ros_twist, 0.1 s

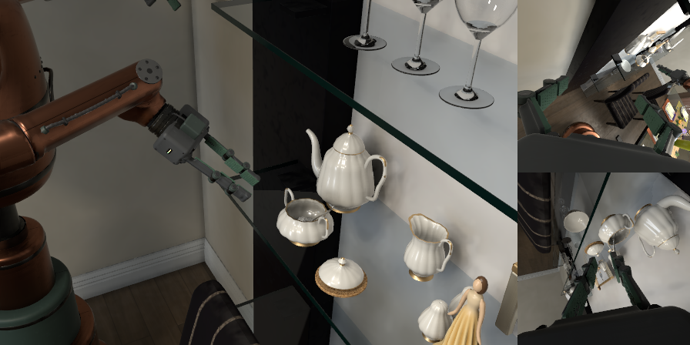R 457 -622 155, 61 -49 -62, 74 62 24, 32. L 545 58 306, 32 -68 -66, -68 -65 35, 138. Camera 62 -1468 777, 38 75 -54, 89 -45 0

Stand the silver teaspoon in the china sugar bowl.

right_twist: {linear: {x: -0.004, y: 0.000, z: 0.002}, angular: {x: 0.00, y: 0.00, z: 0.00}}
right_gripper: {position: 0.032}
left_twist: {linear: {x: 0.000, y: 0.000, z: 0.000}, angular: {x: 0.00, y: 0.00, z: 0.00}}
left_gripper: {position: 0.138}
